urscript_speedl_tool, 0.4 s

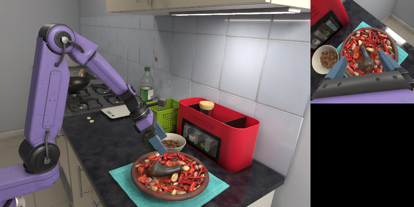R 39 390 699, 59 81 -1, -3 1 -100, 94. Camera 1442, 1 33 94, 100 -4 0

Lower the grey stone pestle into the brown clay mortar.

speedl(in_tool([0.006, -0.001, -0.017, 0.00, 0.00, 0.00]), a=5)
rq_move(0)
